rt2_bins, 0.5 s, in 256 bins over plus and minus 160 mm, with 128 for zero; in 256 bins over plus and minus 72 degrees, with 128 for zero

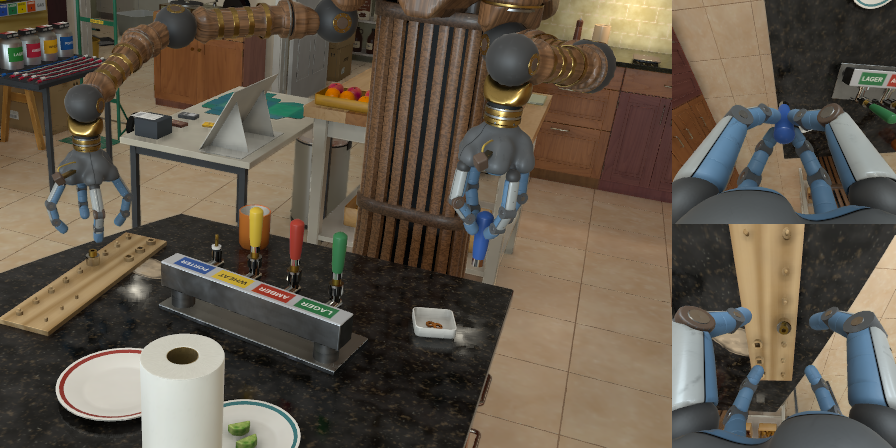R 821 -489 119, 0 0 -100, -59 -81 0, 116, tips 0 -72 179, 61 0 179, 0 63 179, -62 0 179. L 864 417 361, 0 0 -100, 71 -71 0, 22, tips 0 21 178, 20 1 179, 0 -21 178, -21 0 178. Base. Camera 2074 653 860, -85 -36 -40, -42 90 8

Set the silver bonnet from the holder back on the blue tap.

0 128 128 114 128 128 128 161 128 144 128 113 128 128 128 113 128 143 128 128 128 128 128 128 128 128 245 128 128 128 128 128 128 128 128 128 128 128 128 128 128 128
